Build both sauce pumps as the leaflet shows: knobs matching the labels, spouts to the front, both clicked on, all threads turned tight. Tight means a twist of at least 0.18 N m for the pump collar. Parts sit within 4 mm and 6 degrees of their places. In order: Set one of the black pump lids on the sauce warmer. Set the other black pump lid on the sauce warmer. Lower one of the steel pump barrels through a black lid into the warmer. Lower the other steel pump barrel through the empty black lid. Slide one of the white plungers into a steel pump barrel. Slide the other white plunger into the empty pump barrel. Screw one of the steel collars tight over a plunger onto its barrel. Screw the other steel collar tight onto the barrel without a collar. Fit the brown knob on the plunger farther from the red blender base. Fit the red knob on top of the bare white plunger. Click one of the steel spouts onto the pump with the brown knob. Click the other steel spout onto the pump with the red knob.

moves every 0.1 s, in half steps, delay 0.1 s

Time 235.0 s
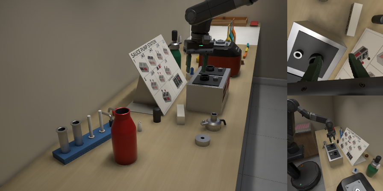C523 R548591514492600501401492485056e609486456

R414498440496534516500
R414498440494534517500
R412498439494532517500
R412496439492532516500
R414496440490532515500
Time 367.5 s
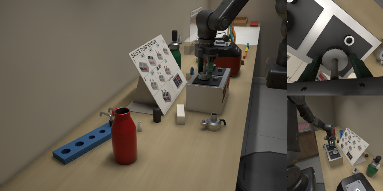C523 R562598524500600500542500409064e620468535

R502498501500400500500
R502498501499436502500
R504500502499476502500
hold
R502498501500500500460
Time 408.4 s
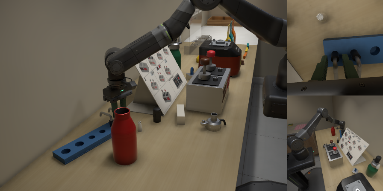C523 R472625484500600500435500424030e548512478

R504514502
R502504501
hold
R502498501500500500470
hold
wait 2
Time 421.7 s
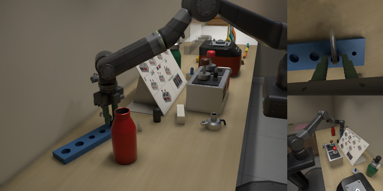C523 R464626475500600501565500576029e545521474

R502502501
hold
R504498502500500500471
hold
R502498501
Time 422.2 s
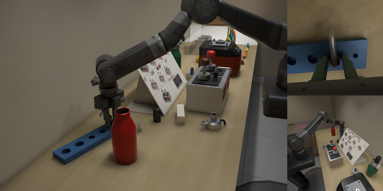C523 R464628475500600501565500576029e545521474

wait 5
R502496501
hold
hold
R504480502
R506460501500502500500
R517444497500506500500
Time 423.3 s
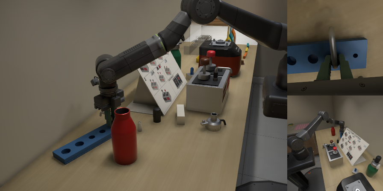C523 R464627475500600501565500576016e545520474

R531438495500512500500
R550428494500522500500
R566422493500528500500
R576418491498532499500
R577418489499532497500
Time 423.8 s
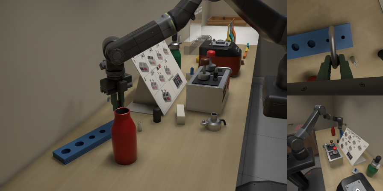C523 R474610474499600501576500565016e554502473

R579418490501534498500
R579420490501534498500
R580420493501534498500
R580422495501536498500
R586428502500542500500
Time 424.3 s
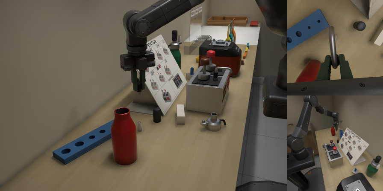C523 R494588471500600501592500539016e572479474

R593436510498546499500
R597446521499552497500
R599458531501556498500
R598472542501560498500
R600482550501562498500
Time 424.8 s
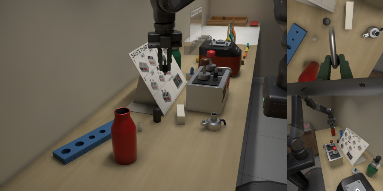C523 R518573474501600500600499495016e594462479

R598490555501564498500
R597496557501564498500
R596500559501562498500
R595500560501562498500
R594500562501564498500
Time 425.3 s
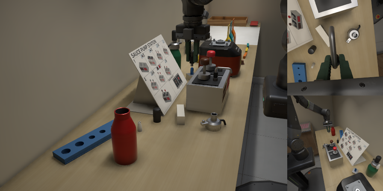C523 R544571489502600500581499441016e614453487

R591504565501564498500
R583510572501562498500
R575514578501560498500
R567520585503558499500
R560524590504556497500
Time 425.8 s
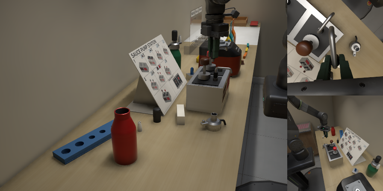C523 R567573507502600499535498406016e630449493

R550528594502552496500
R542532596501548498500
R534536599503546499500
R532538598503544499500
R528538592503540499500
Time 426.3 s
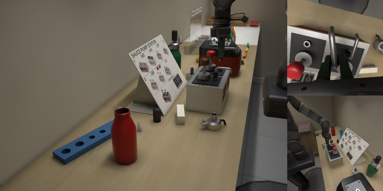C523 R580581532503600498487498401016e626450499

R525538579503536499500
R515536554503524499500
R507532530503512499500
R503518513501504498500
R501506503
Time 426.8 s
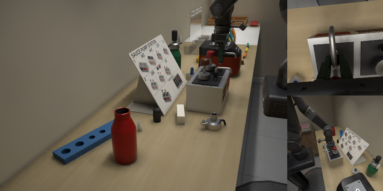C523 R586590549503600498461500408016e615454511

hold
hold
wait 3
R499500497
hold
hold
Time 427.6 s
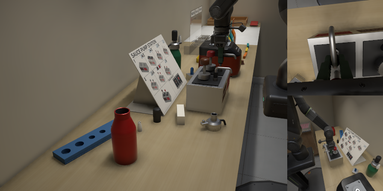C523 R585591549504600498460500408016e614454512

R502500501
hold
R501506498
R503514499
R503520499502502501500
R503522499
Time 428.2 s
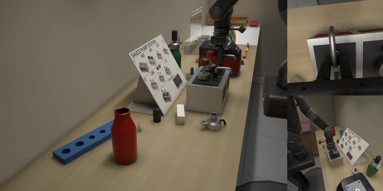C523 R586593549504600498460500408016e613455513

R501522498
R500524500
R500524500
R503526499
R503530499
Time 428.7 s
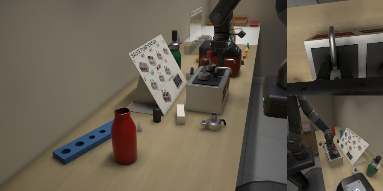C523 R586598549503600499460500409016e608457516

R503528499
hold
hold
R501512498
R501502498
R501496498
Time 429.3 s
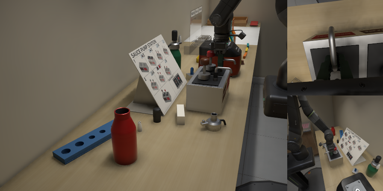C523 R586599549503600499460500408016e608458516

R501492498
hold
R503492499500500500500
hold
hold
